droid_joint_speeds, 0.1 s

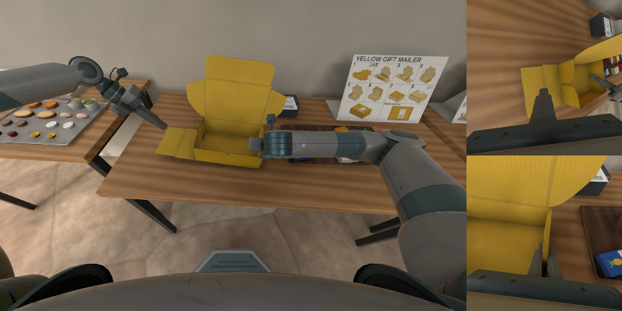R joints 68 35 -85 132 -148 98 -82, 579 -115 30, 63 1 -78, -10 -99 -10, 9. L joints 100 61 -104 100 118 -61 28, 617 285 121, 10 -53 -84, -8 -85 52, 0. Torso joints 601. Base. Head 0 51. Camera 131 1 540, 62 0 -78, 0 -100 0

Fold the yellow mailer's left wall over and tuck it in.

[-0.01, 0.00, 0.00, -0.01, -0.01, -0.01, 0.00, 1.00, -0.44, 0.06, 0.12, -0.66, 0.50, -0.16, -0.91, 1.00, 0.004, 0.000, 0.000, 0.00, 0.00, 0.00]
